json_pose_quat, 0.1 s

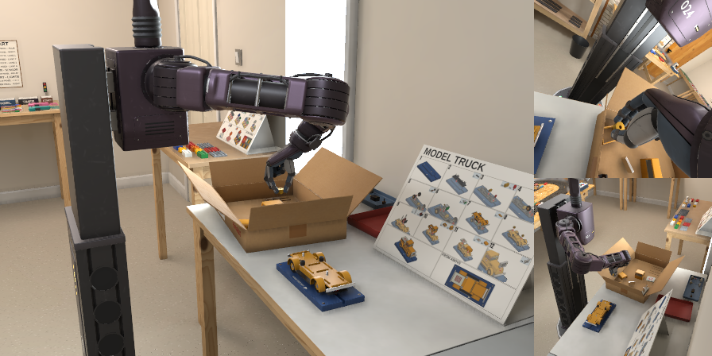R 334 -103 175, 1 1 -100, -86 51 -1, 10, tips 13 26 104, 20 48 105, 5 50 106, -8 36 47, -18 35 43. Base. Camera -217 -1262 575, 39 88 -28, 91 -41 -1
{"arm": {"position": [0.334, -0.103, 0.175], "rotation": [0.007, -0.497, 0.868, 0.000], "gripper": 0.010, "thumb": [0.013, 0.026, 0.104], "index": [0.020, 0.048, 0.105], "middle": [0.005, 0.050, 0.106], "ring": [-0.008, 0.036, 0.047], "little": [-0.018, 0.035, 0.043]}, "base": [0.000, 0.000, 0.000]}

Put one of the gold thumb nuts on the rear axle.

{"arm": {"position": [0.333, -0.156, 0.155], "rotation": [0.003, -0.544, 0.839, 0.000], "gripper": 0.000, "thumb": [0.013, 0.038, 0.100], "index": [0.019, 0.043, 0.104], "middle": [0.005, 0.043, 0.103], "ring": [-0.008, 0.035, 0.048], "little": [-0.018, 0.034, 0.043]}}
